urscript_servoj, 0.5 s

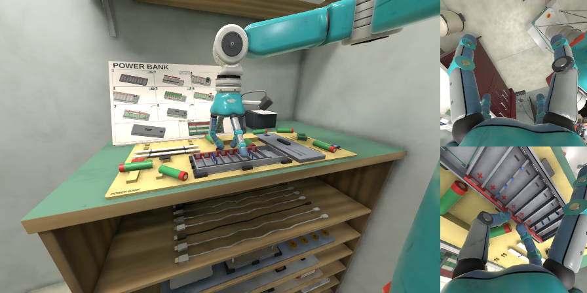R joints 79 79 -78 117 93 -78 -12, 416 -322 40, 0 1 -100, 40 92 0, 16, tips 0 -15 123, 96 0 108, 0 14 123, -96 0 109. L joints 141 72 -94 84 -49 115 -45, 387 290 431, 0 0 -100, 0 -100 0, 126, tips 0 73 123, 73 0 123, 0 -73 123, -73 0 123. Torso joints 345. Base. Head -41 21. Camera 148 -61 174, 70 -62 -35, -66 -75 0
servoj([1.3713, 1.3786, -1.3617, 2.0422, 1.6251, -1.3540, -0.2050]) # right
rq_move(223) # right
set_thumb([0.000, -0.015, 0.123]) # right
set_index([0.096, 0.000, 0.108]) # right
set_middle([0.000, 0.014, 0.123]) # right
set_ring([-0.096, 0.000, 0.109]) # right
servoj([2.4607, 1.2606, -1.6387, 1.4597, -0.8484, 2.0113, -0.7774]) # left
rq_move(0) # left
set_thumb([0.000, 0.073, 0.123]) # left
set_index([0.073, 0.000, 0.123]) # left
set_middle([0.000, -0.073, 0.123]) # left
set_ring([-0.073, 0.000, 0.123]) # left
set_torso([0.345])
set_base([0.000, 0.000, 0.0000])
set_head([-0.7212, 0.3596])

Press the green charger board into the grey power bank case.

servoj([1.3481, 1.5303, -1.3287, 2.0529, 1.6760, -1.3643, -0.4893]) # right
rq_move(134) # right
set_thumb([0.000, -0.038, 0.123]) # right
set_index([0.097, 0.000, 0.108]) # right
set_middle([0.000, 0.038, 0.123]) # right
set_ring([-0.096, 0.000, 0.108]) # right
set_base([0.000, 0.000, -0.0001])
set_head([-0.7227, 0.3599])
